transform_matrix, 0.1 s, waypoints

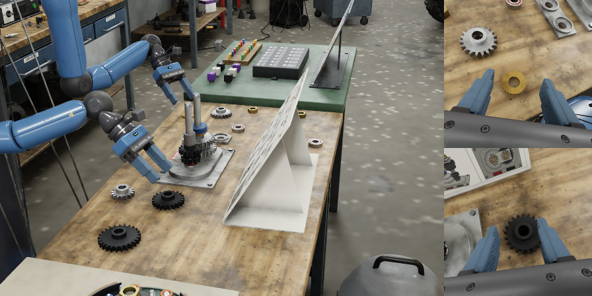R 506 -135 81, 73 -10 -68, -13 -99 0, 54. L 366 425 65, 63 -37 -68, -51 -86 0, 66. Base. Camera 1013 -1299 734, -26 87 -43, 96 28 -2
right matrix: 0.675 -0.135 0.725 0.506 -0.090 -0.991 -0.100 -0.135 0.732 0.002 -0.681 0.081; gripper: 0.054
left matrix: 0.589 -0.506 0.630 0.366 -0.343 -0.862 -0.372 0.425 0.732 0.003 -0.681 0.065; gripper: 0.066
base: 0.000 0.000 0.000

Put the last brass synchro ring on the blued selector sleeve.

right matrix: 0.673 -0.135 0.727 0.506 -0.091 -0.991 -0.099 -0.134 0.734 0.001 -0.679 0.081
left matrix: 0.582 -0.513 0.631 0.375 -0.357 -0.858 -0.369 0.421 0.731 -0.010 -0.682 0.053
